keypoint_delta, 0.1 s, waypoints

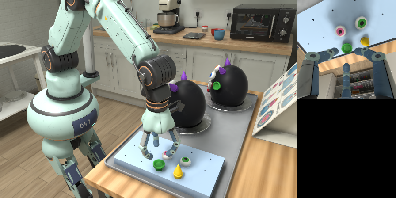R 13 454 527, 0 100 1, 17 1 -99, 47, tips 0 -31 146, 27 16 146, -27 16 146. Base. Camera 561, -2 47 88, 100 4 0

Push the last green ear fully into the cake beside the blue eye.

R501511501499502492498500501t500500500i500500500m500500500 B500500500
